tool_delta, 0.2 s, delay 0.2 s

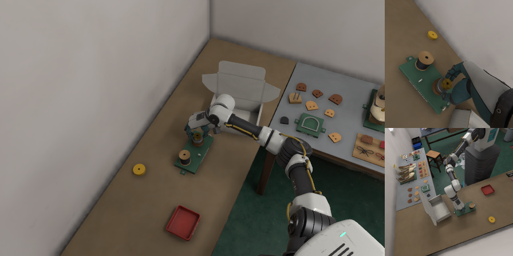R -25 1160 783, 1 100 0, -99 1 12, 38, tips 15 21 125, 24 74 126, 6 74 126, -10 42 57, -22 41 52. Base. Camera 2051, -3 82 58, 100 4 0

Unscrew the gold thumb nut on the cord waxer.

R501500500500501568499t500499500i500499500m500499500r500498508l501499507 B500500500
